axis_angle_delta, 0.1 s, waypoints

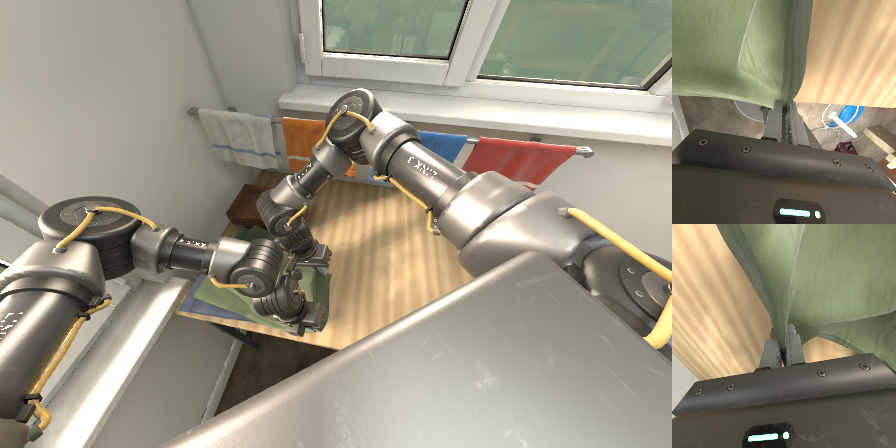R 414 -119 81, -17 -23 -96, 57 77 -29, 8. L 276 -42 85, -17 -23 -96, -57 -77 29, 8. Base. Head -25 53. Camera 118 -32 724, 55 -26 -79, -42 -91 0

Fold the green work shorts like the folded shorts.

right position: -0.6 -1.3 -4.8; rotation: 0.81 -0.58 -0.01 6.7; gripper: 0.6
left position: -1.0 -1.7 -5.2; rotation: 0.81 -0.58 0.01 6.4; gripper: 0.7
base: 0.0 0.0 0.0
